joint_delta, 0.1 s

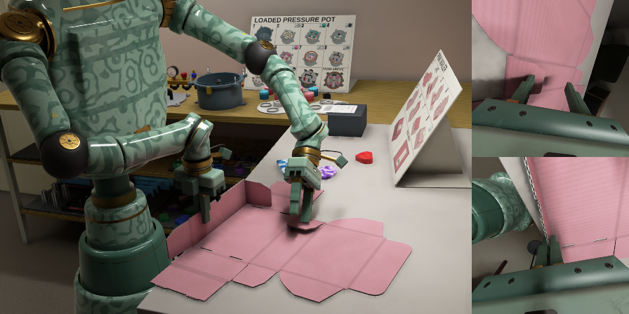R joints 56 25 -83 101 86 -105 17, 379 -77 834, 0 0 -100, 100 1 0, 3. L joints 65 20 -91 55 124 -40 27, 568 42 828, 19 -65 -73, 2 -74 67, 60. Torso joints 382. Base. Camera 1154 -1006 1480, -54 75 -38, 83 55 -8

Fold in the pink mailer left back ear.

R491499501489487515481497 L557488414511479502579490 B500500500
